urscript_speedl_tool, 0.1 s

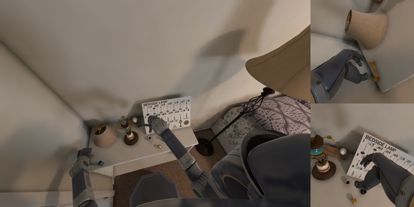R -38 678 351, -21 98 -1, -5 0 100, 58, tips 15 10 124, 24 83 126, 6 83 125, -10 40 66, -22 40 59. L -492 827 180, -45 89 -7, 17 0 -99, 38, tips 15 -24 125, 23 -86 126, 6 -70 125, -10 -40 66, -21 -39 59. Base. Camera 902, 0 77 64, 100 0 0

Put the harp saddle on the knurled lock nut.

speedl(in_tool([0.000, 0.000, 0.000, 0.00, 0.00, 0.00]), a=5) # right
rq_move(100) # right
set_thumb([0.000, 0.000, 0.000]) # right
set_index([0.000, 0.000, 0.000]) # right
set_middle([0.000, 0.000, 0.000]) # right
set_ring([0.000, 0.000, 0.000]) # right
set_little([0.000, 0.000, 0.000]) # right
speedl(in_tool([0.011, -0.067, 0.057, 0.19, 0.17, 0.46]), a=5) # left
rq_move(169) # left
set_thumb([0.000, 0.000, 0.000]) # left
set_index([0.000, 0.020, 0.000]) # left
set_middle([0.000, 0.000, 0.000]) # left
set_ring([0.000, 0.000, 0.000]) # left
set_little([0.000, 0.000, 0.000]) # left
set_base([0.000, 0.000, 0.00])
